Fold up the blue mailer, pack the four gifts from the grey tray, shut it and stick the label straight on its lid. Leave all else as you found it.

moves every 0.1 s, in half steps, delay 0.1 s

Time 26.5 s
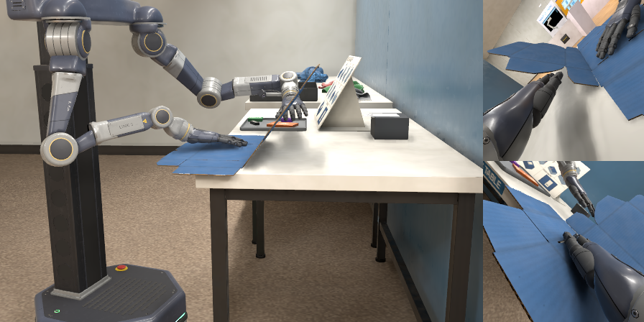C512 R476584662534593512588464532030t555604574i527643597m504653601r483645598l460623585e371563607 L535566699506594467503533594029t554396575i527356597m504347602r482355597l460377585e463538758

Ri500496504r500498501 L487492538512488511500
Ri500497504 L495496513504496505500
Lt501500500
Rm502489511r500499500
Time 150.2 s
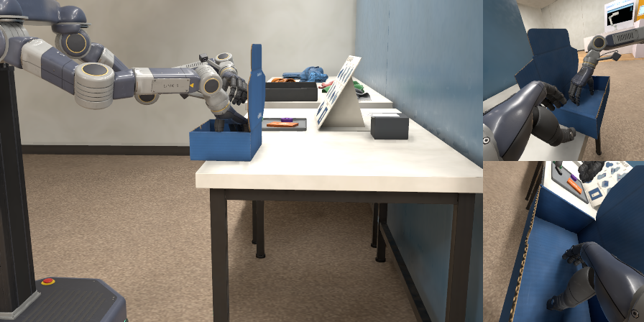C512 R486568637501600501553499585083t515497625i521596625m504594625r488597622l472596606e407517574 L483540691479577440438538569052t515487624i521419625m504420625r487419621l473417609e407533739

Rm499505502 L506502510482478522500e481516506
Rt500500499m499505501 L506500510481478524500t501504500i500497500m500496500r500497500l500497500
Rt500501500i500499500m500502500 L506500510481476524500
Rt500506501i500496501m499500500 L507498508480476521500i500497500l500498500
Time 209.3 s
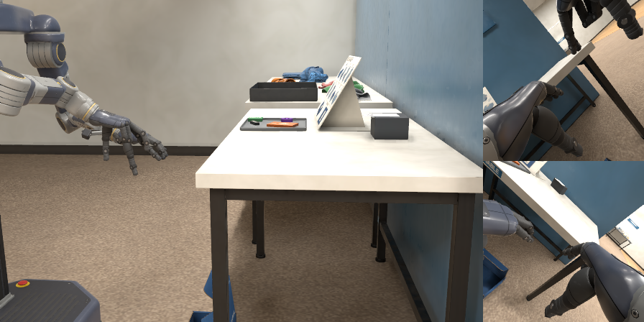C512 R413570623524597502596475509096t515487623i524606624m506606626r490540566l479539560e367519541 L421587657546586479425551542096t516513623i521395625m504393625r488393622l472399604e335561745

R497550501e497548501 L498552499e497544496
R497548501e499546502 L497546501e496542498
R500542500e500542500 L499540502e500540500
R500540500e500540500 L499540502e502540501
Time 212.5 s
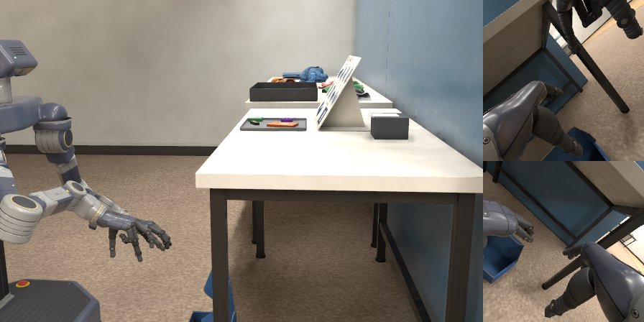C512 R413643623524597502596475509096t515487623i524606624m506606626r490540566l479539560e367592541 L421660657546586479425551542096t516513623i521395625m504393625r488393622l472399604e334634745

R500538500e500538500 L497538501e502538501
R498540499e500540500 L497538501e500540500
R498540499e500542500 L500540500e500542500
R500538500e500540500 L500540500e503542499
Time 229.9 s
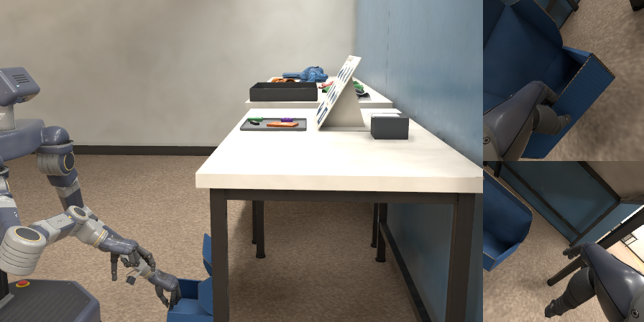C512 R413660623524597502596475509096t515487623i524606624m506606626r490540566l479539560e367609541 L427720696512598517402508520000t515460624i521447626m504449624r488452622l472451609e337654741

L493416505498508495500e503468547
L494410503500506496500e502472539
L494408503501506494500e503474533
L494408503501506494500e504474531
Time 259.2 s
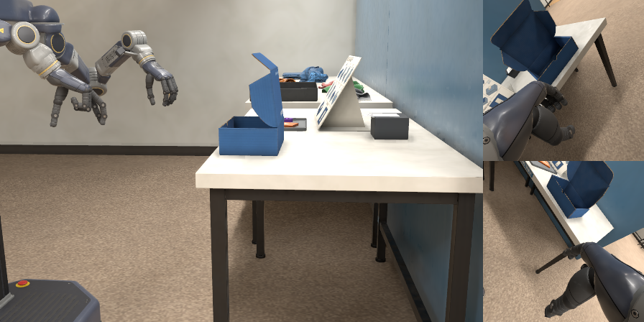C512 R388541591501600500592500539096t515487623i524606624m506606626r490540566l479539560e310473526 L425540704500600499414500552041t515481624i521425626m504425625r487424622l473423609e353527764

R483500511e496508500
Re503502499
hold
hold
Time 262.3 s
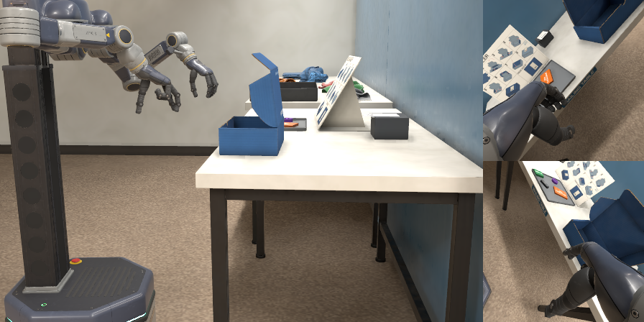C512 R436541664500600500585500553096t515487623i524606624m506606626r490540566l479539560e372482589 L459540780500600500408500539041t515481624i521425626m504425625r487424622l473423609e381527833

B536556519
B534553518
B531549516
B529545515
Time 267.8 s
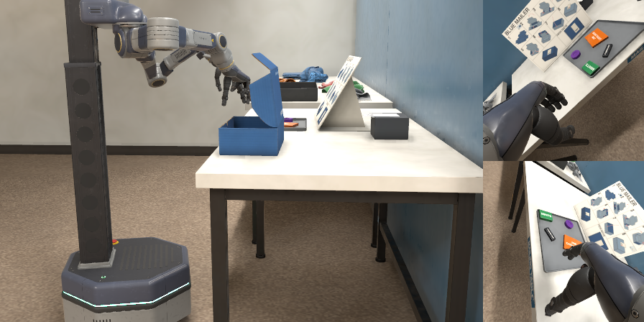C512 R494545739499600500565500576096t515490624i524604625m506604626r490540566l479539560e444487648 L477540840500600500404500529041t515481624i521425626m504425625r487424622l473423609e393527881

R588512552501484498500t500502500i500499500e578522559 Le501498498
R588514552501482498500e573524563
R588512552501482498500t500501500i500502499m500497500
R588510552501482498500t500505502i500504499m500498500
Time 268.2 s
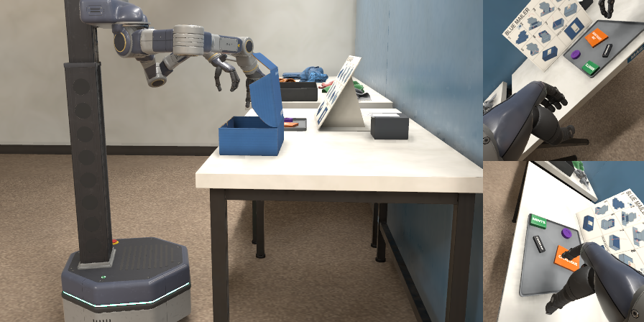C512 R513548751499600500555500584093t515492624i523598627m506602626r490540566l478539559e460492662 L477540840500600500404500529041t515481624i521425626m504425625r487424622l473423609e393527881

R589510551501482498500t500517503i500498500m500493500r500501498l501501498
R587512550501482498500t500501501i500503499m500499500r500501500l501500500e554524587
R582512547501484498500t500511501i500497501m500493500r500500499l501500499e545516587
R550506530t500491498i500502499m500502500r500500501l500500501e529510560
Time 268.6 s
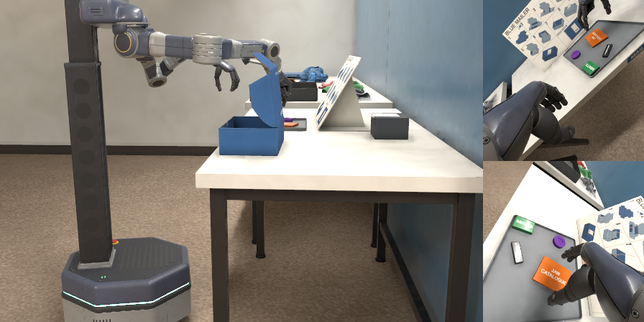C512 R532550762499600500543500590083t515501626i523599626m506598626r490540565l479539559e471497680 L477540840500600500404500529041t515481624i521425626m504425625r487424622l473423609e392527881

Rt500502500i500498500m500496500r500500499
R499496497499500497500t500491498i500502499m500503500r500500501l500500501
hold
hold
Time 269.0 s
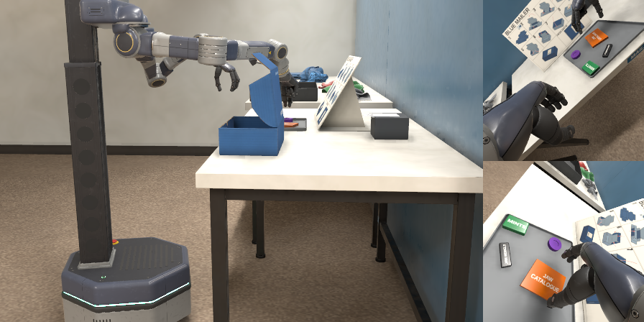C512 R534551763500600500542500591087t515497625i523599626m506598626r490540566l479539559e472498683 L477540840500600500404500529041t515481624i521425626m504425625r487424622l473423609e392527881

hold
hold
hold
R497500496
hold
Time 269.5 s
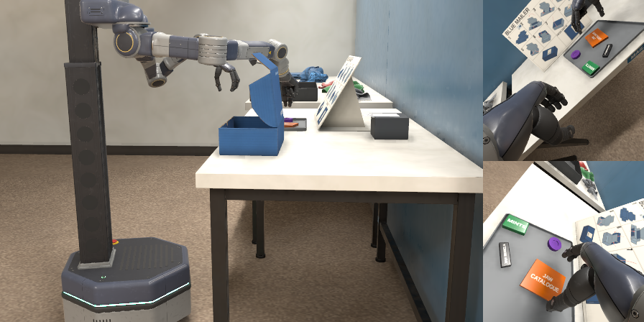C512 R535551763500600500542500591090t515495625i523599626m506599626r490540566l479539559e472498683 L477540840500600499404500529041t515481624i521425626m504425625r487424622l473423609e392527881

hold
R498498499
hold
R497520501
R496558503
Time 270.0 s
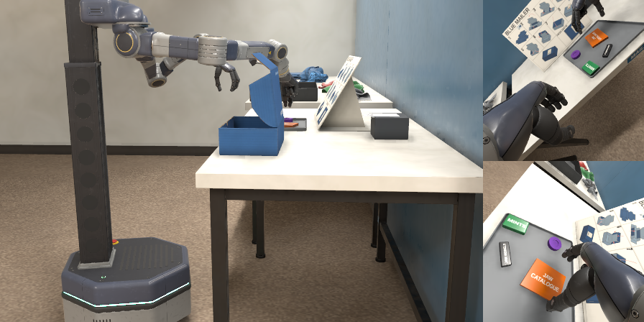C512 R535552763500600500542500591090t515495625i523599626m506599626r490540566l479539559e472499683 L477540840500600499404500529041t515481624i521425626m504425625r487424622l473423609e392527881

R496572503
R498554499
R499536497
R496530498e498512504
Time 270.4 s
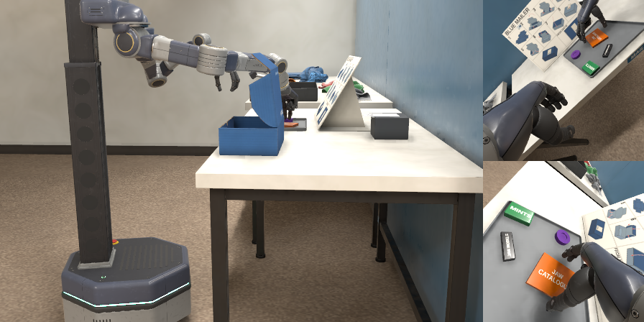C512 R534565764500600500542500591090t515495625i523599626m506599626r490540566l479539559e471506684 L477540840500600499404500529041t515481624i521425626m504425625r487424622l473423609e392527881

R496522498
R498510499
hold
Rm500501500
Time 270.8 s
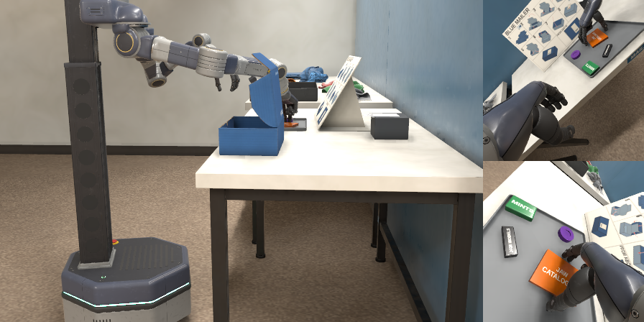C512 R534568764500600500542500591089t515495625i523599626m506598626r490540566l479539559e471507684 L477540840500600500404500529041t515481624i521425626m504425625r487424622l473423609e392527881

Rt500503500i500497500m501497500
Rt500511500i500489500m500489500
Rt500511500m500488500
Rt500510500i500491500m500489500
Rt500501500i500501500m500499500
Rt500508500i500499500m500498500r500500498l500500498
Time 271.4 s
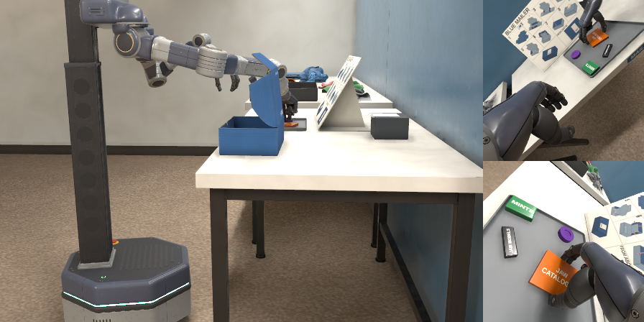C512 R534568764500600500542500591072t515503625i523590626m506590625r490540566l479539559e471507684 L477540840500600499404500529041t515481624i521425626m504425625r487424622l473423609e392527881

Rt500515500i500495500m500494499r500500497
Rt501516500i500493500l501500497
Rt501517499i500490500m500490499r500500497
Rm500489499r500500497l501501497
hold
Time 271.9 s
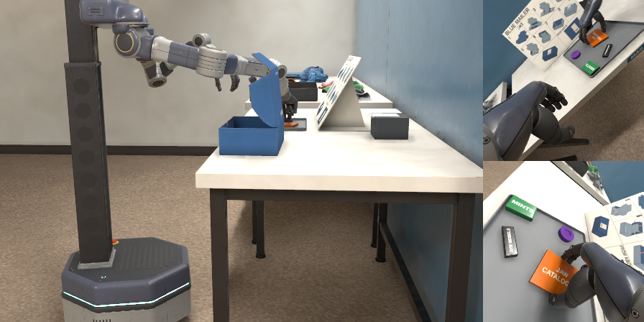C512 R534568764500600500542500591069t515506625i524590626m506590625r490540562l479539556e471507684 L477540840500600499404500529041t515481624i521425626m504425625r487424622l473423609e392527881

Rr500500497l500500498
Ri499491500l500500498
R498496499r500501497l500500498
R498476499
R498450499r500501498l500501498
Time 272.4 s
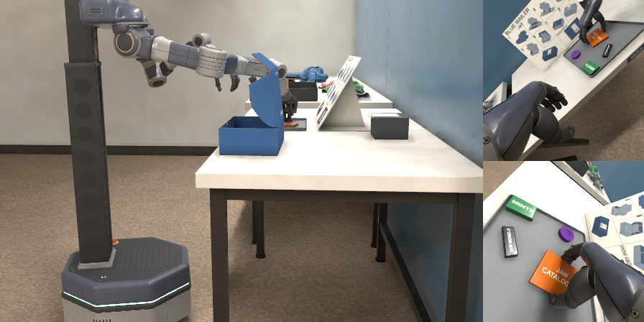C512 R534566764500600500542500591069t515505624i523589625m506589625r490541558l479540553e471506684 L477540840500600499404500529041t515481624i521425626m504425625r487424622l473423609e392527881

R498418499e505458494
R494400495500502500500e504446488
R478406473500508500500t501518499m500491499r499501499l500501499e490446463
R458428447500516500500e468456431
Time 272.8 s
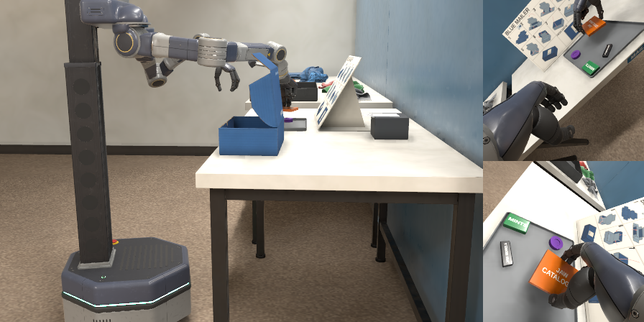C512 R532548762500600500544500590069t515505624i523589625m506589625r490541557l478541551e471496679 L477540840500600499404500529041t515481624i521425626m504425625r487424622l473423609e392527881

R442460425502524501500e450468413
R432486415502528501500r500502499e438474407
R428500413500530500500e428474413
R428500413499530502500
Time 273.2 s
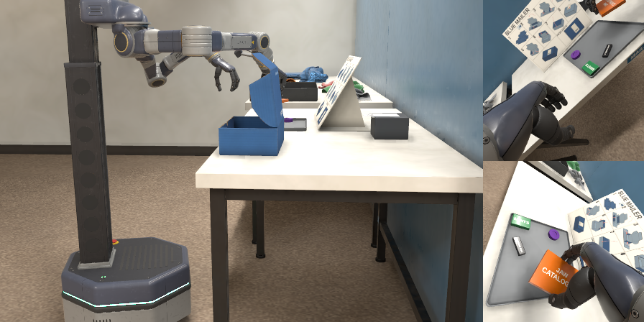C512 R519543744501600500562499579069t515505624i523589625m506589625r490543556l478542551e458489660 L477540840500600499404500529041t515481624i521425626m504425625r487424622l473423609e392527881

R430498414499530502500
R430500414499530502500
R429500411499528502500e405484444
R432498410500528500500e397482451
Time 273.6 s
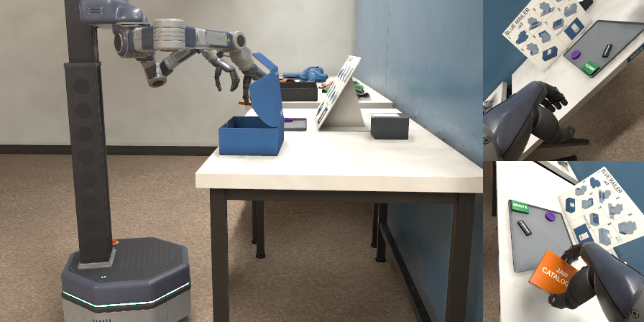C512 R504543725500600500578500563069t515505624i523589625m506589625r490543556l478542551e438485645 L477540840500600499404500529041t515481624i521425626m504425625r487424622l473423609e393527881

R443498407500530500500e396484462
R455500400499532502500e395490468
R468500393499534502500e402494480
R480500391499534502500e410496487
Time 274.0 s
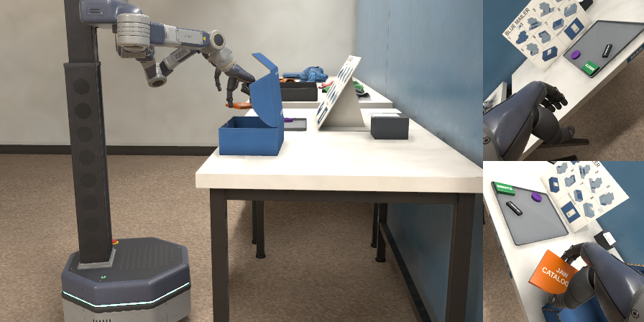C512 R494543703501600500591500542069t515505624i523589625m506589625r490543556l478542551e414483637 L477540840500600500404500529041t515481624i521425626m504425625r487424622l473423609e393527881

R492502390500534500500e426500495
R504502389500534500500e440500498
R514506390499532502500e464506499
R522508392499532502500e482506500
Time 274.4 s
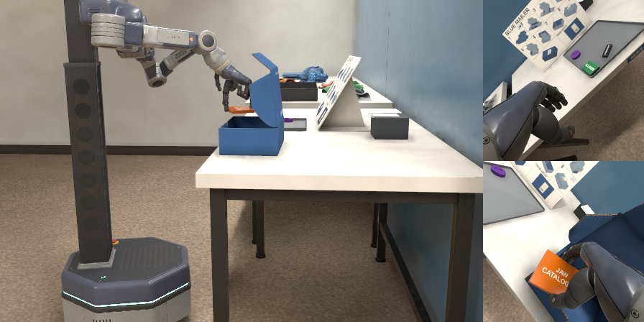C512 R495544679500600500598500518069t515505624i523589625m506589625r490543556l478542551e401484637 L477540840500600500404500529041t515481624i521425626m504425625r487424622l473423609e393527881

R524508393500532500500e487504500
R524510393498530499500e496504500
R524508393498530499500e503506499
R522506401498530499500e512504499
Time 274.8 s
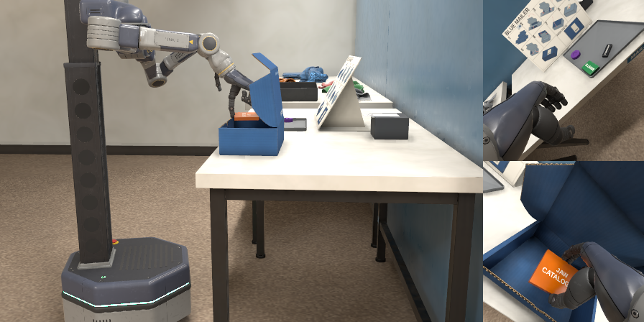C512 R501546655500600500600500495069t515505624i523589625m506589625r490543556l478542551e399485636 L477540840500600500404500529041t515481624i521425626m504425625r487424622l473423609e393527881

R514504439498518499500
R504500479498506499500
hold
hold
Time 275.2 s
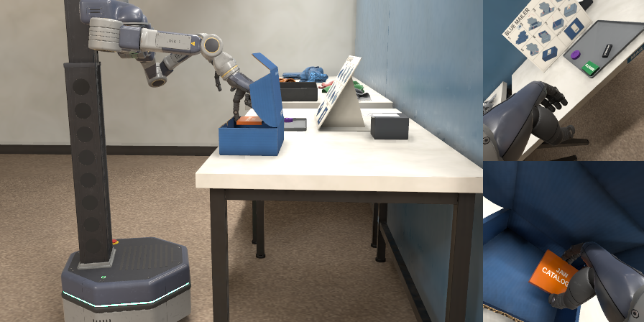C512 R503547647500600500599500486069t515505624i523589625m506589625r490543556l478542551e400486636 L477540840500600500404500529041t515481624i521425626m504425625r487424622l473423609e393527881

hold
hold
R498498504
hold
hold
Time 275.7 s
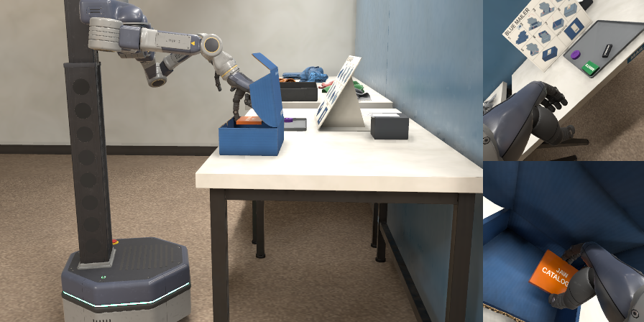C512 R503547648500600500599500486069t515505624i523589625m506589625r490543556l478542551e400486636 L477540840500600500404500529041t515481624i521425626m504425625r487424622l473423609e393527881

hold
R499536502
R501572503503500499500
R501582503e510544498 Le500500500
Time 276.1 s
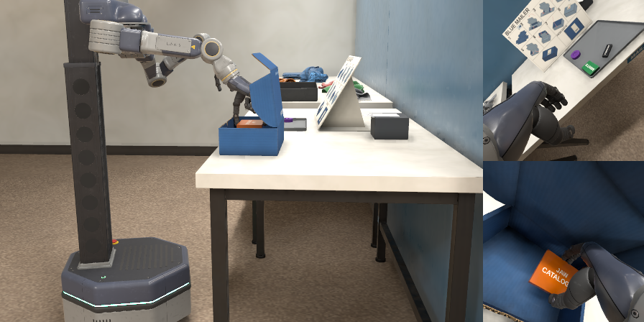C512 R503555648500600500599500486069t515505624i523589625m506589625r490543556l478542551e401491636 L477540840500600500404500529041t515481624i521425626m504425625r487424622l473423609e393527881

R500570500e511534501
R497552501e506524501
R497534501e502520501
R497514501
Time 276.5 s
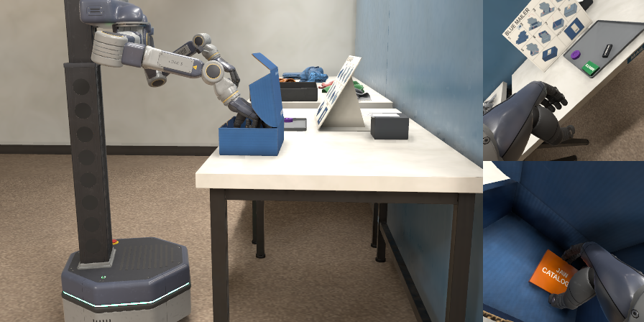C512 R503567648500600501599500486069t515505624i523589625m506589625r490543556l478542551e402497636 L477540840500600500404500529041t515481624i521425626m504425625r487424622l473423609e393527881

R497504501t500513500i500494500m500493500
Rt500504500i500498500m500498500
Rt500499500i500501500m500501500
Rt500498500i500502500m500502500
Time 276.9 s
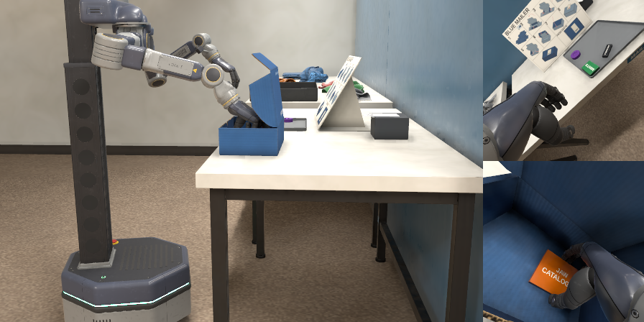C512 R503568648500600501599500486071t515504624i524590625m506590625r490543556l478542551e402497636 L477540840500600500404500529041t515481624i521425626m504425625r487424622l473423609e393527881

Rt500497500i500503500m500503500
Rt500496500i500504500m500504500
Rt500493500i500506500m500506500r500498504l500498504
Rt500495500l500499503
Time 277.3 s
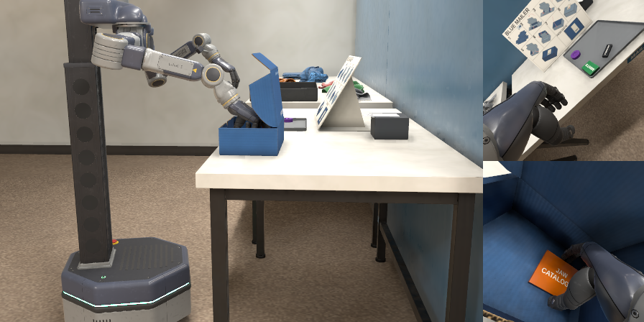C512 R503568648500600501599500486081t515499624i524595625m506594625r490543556l478541551e402497636 L477540840500600500404500529041t515481624i521425626m504425625r487424622l473423609e393527881

Rr500498507l501498506
Rr500500504
Rr500500502l500500503
Rr500500502l500500502
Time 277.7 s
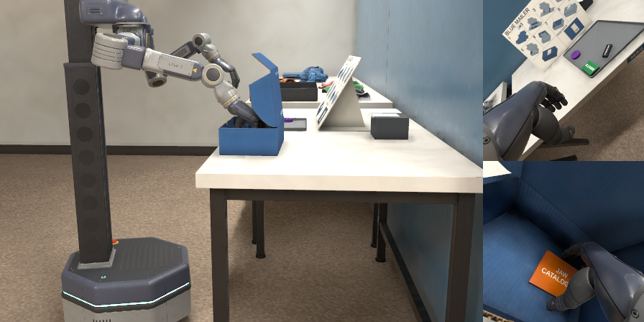C512 R503568648500600501599500486086t515496624i524597625m506597625r490541563l478540557e402497636 L477540840500600500404500529041t515481624i521425626m504425625r487424622l473423609e393527881

Rr500500502l500500502
hold
Rr500500502
R499490502l501500501
R499452502r500499501
R496410503r500499501e495450497
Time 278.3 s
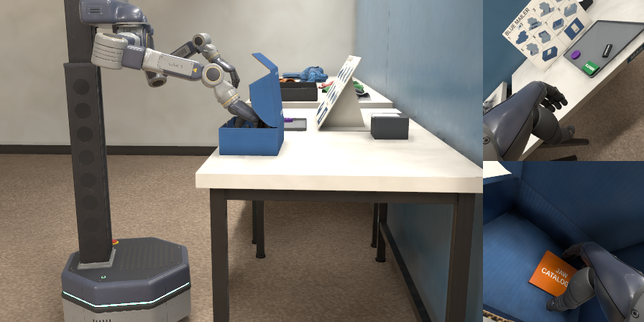C512 R503566648500600501599500486086t515496624i524597625m506597625r490541565l479539559e402495636 L477540840500600500404500529041t515481624i521425626m504425625r487424622l473423609e393527881

R494396511e491438500
R491406529500498500500e495448502
R484440561500492500500e496464503
R477474592500490500500e499472502
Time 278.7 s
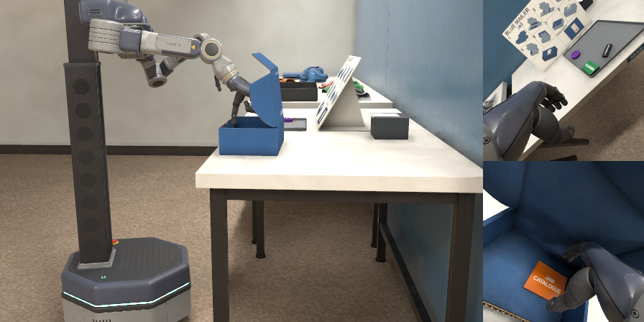C512 R502546652500600500599500488086t515496624i524597625m506597625r490540566l479539560e400484637 L477540840500600500404500529041t515481624i521425626m504425625r487424622l473423609e393527881

R472492605500488500500e508484502
R472492610500488500500e515488501
R473492608500488500500e529490501
R475494609502488501500e539488502
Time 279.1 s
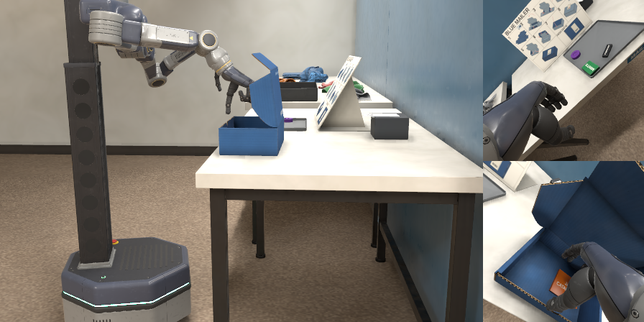C512 R496544675501600500600499496086t515496624i524597625m506597625r490540566l479539560e403481637 L477540840500600500404500529041t515481624i521425626m504425625r487424622l473423609e393527881

R484494609502488501500
R495496610500488500500
R506496609500488500500
R513500608502486501500t500501500m500499500e607502524
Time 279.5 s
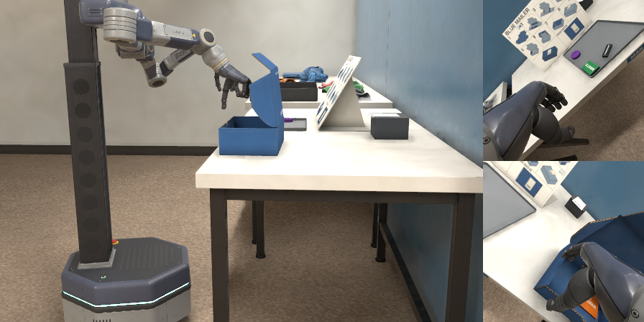C512 R494543699500600500600500505086t515496624i524597625m506597625r490540566l479539560e418481639 L477540840500600500404500529041t515481624i521425626m504425625r487424622l473423609e393527881

R515502605502488501500t500506501i500497500m500497500r500500499l500500499e609498534
R514504598500488500500t500504500m500496500r500501500l500499500
R512506585500490500500t500504500i500495500m500496500r500501500
R510506573500492500500t500503500i500498500r500500499l501500500
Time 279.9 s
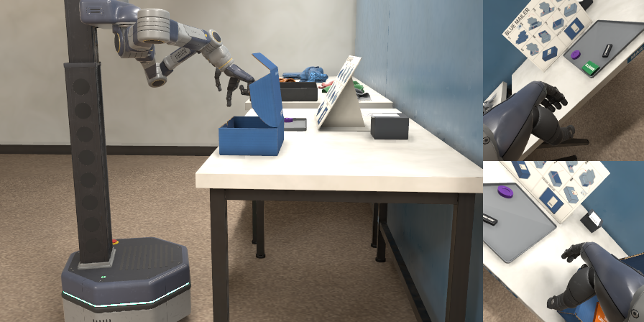C512 R497544721500600500599500515079t515500625i524594625m506594625r490540566l479539559e440481647 L477540840500600500404500529041t515481624i521425626m504425625r487424622l473423609e393527881

R510508564501492498500t500502500i500497500m500497500r500499500l500501500e561504539
R510508564501492498500t500502500i500499500m500498500
R511506562500492500500t500508500i500496500m500496500r500500499l500500499
R510506564500492500500t500503500i500495500m500495500r500500501l500499500
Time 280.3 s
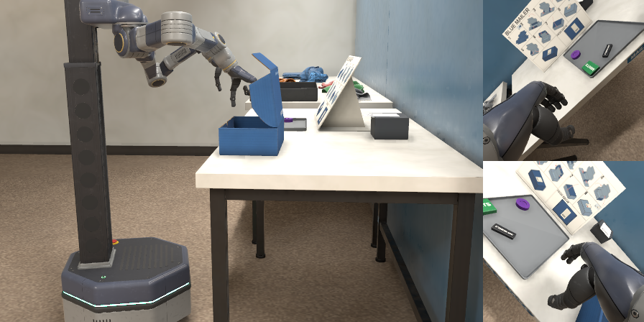C512 R500545736500600500598500520074t515503625i524592625m506591625r490540566l479539559e453483656 L477540840500600500404500529041t515481624i521425626m504425625r487424622l473423609e393527881

R511506565500494500500t500503500m500495500
R510506564500494500500t500503500i500495500m500495500r500500501l500500501e549504553
R511506562501492498500i500495500m500495500e541502551
R511508562501492498500t500507500i500495500m500495500
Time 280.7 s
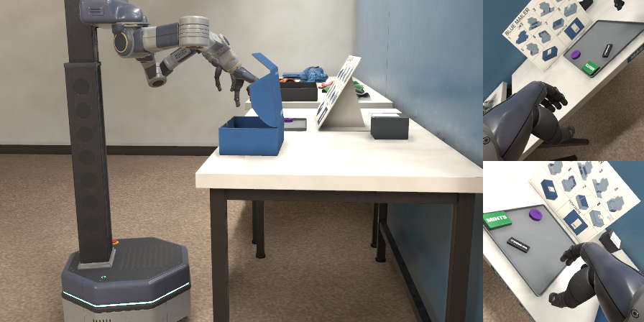C512 R502547750499600500597501525062t515508625i524585625m506585625r490540566l479539560e463484667 L477540840500600500404500529041t515481624i521425626m504425625r487424622l473423609e392527881

R510508564500492500500t500503500i500495500m500495500
R510504564500492500500t500507500i500495500m500495500
R510506564501492498500t500503500i500495500m500495500e530506554
R511506562501492498500t500507500i500495500m500495500
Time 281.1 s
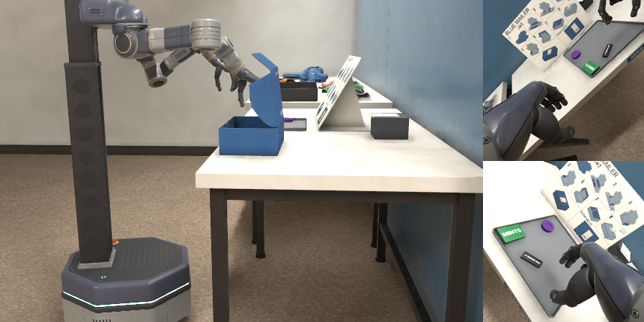C512 R505549764499600500595501531050t515514625i524579625m506579625r490540566l479539560e471487679 L477540840500600500404500529041t515481624i521425626m504425625r487424622l473423609e393527881

R511508562501494498500t500504500i500495500m500495500
R509508557502494501500t500504500i500495500m500496500
R504504536t500501500i500499500m500499500
R499498511501498498500t500507498i500496499m500497499r500500499l500500499
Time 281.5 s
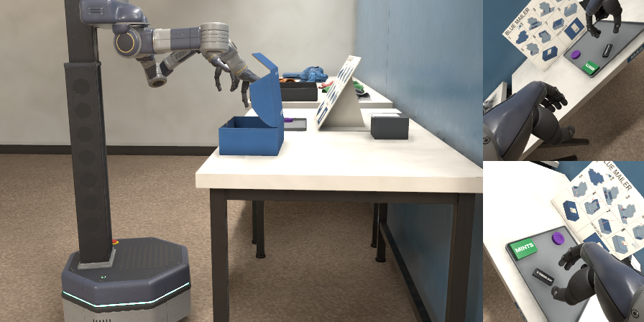C512 R507551777499600500593501536039t515519625i524573625m506573625r490540566l479539560e475489689 L477540840500600499404500529041t515481624i521425626m504425625r487424622l473423609e393527881

Rt500503499i500498500m500499500
Rt500508498i500495499m500496499r500501498l500500498
R499500497t499498501i500501501m500500501r500500501l501500500
Rr500500501
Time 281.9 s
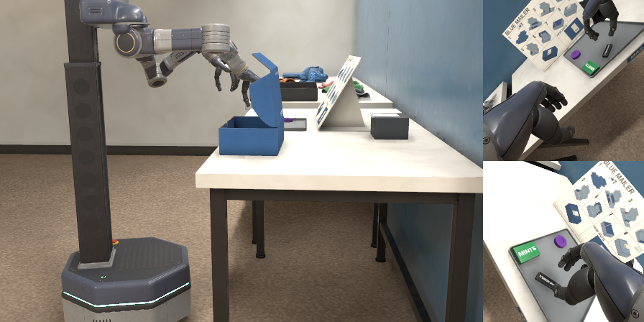C512 R507550777500600500593500536031t516525623i524570625m506571625r490540565l478539558e475489689 L477540840500600499404500529041t515481624i521425626m504425625r487424622l473423609e393527881

R499500497m500502501
R500500496i500501500l500500501
hold
hold
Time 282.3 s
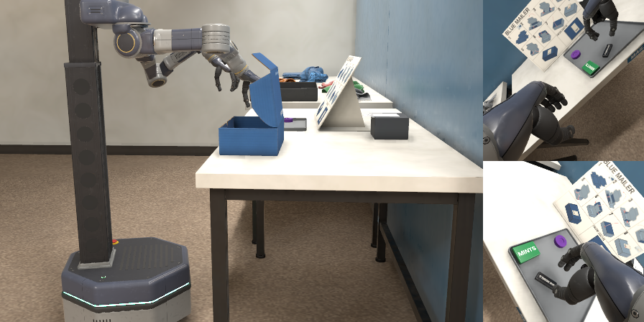C512 R507551777500600500593500536036t515521625i524572626m506572626r490540566l479539559e475489688 L477540840500600499404500529041t515481624i521425626m504425625r487424622l473423609e393527881

hold
R498538499e503514506
R497574501e502538513
R497568501e502540510
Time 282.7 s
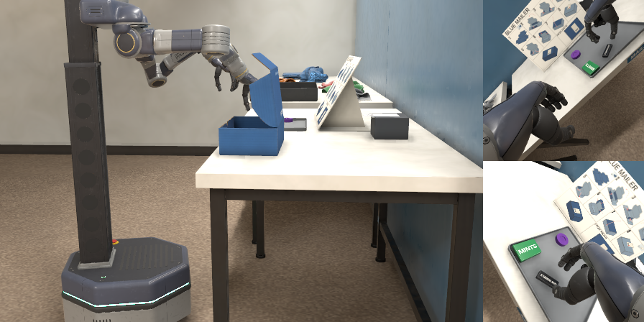C512 R507559777500600500593500536036t515521625i524572626m506572626r490540566l479539560e475493689 L477540840500600499404500529041t515481624i521425626m504425625r487424622l473423609e392527881

R497544501e501524507
R498532499
R498526499
R499518497
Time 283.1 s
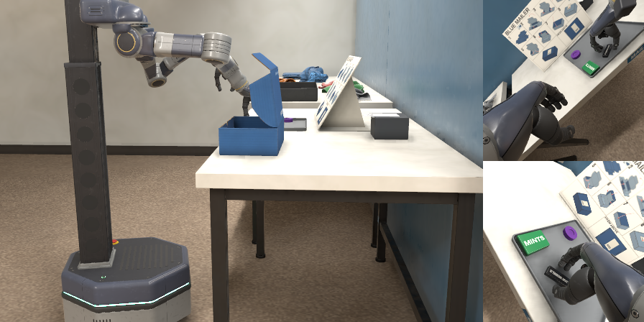C512 R507567777500600500593500536036t515521625i524572626m506572626r490540566l479539560e475498690 L477540840500600499404500529041t515481624i521425626m504425625r487424622l473423609e392527881

R499506497
hold
Rt500506500i500495500m500495500
Rt500513500i500487500m500488500
Rt500513500i500487500m500488500
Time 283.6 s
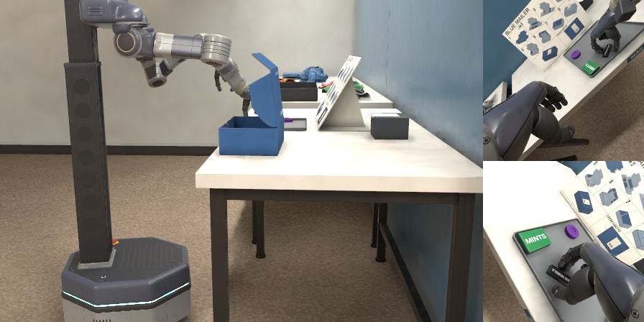C512 R507568777500600500593500536033t515522625i524570626m506570626r490540566l479539560e475498690 L477540840500600499404500529041t515481624i521425626m504425625r487424622l473423609e392527881

Rt501506499i500497499m500498499
Rt501512497i499495498m500495498r500500498l500500498
Rt502518494i499493497m500493496r500500497
Rt502518494i499491497m500491497l501500497
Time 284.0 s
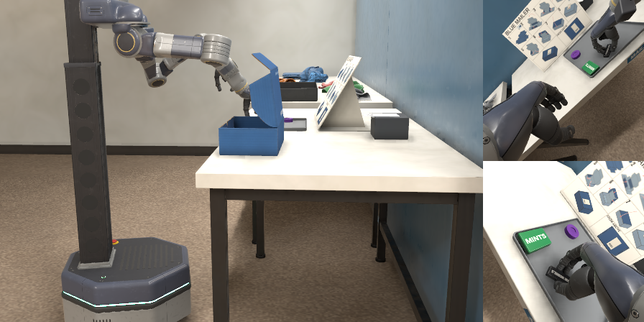C512 R507568777500600500593500536017t515531624i524562625m506563625r490540565l479539559e475498690 L477540840500600499404500529041t515481624i521425626m504425625r487424622l473423609e392527881

Rr500500497l501501497
Rt501516495m499492497r500500497
Rr500500497l501500498
Rr500500497l500500498
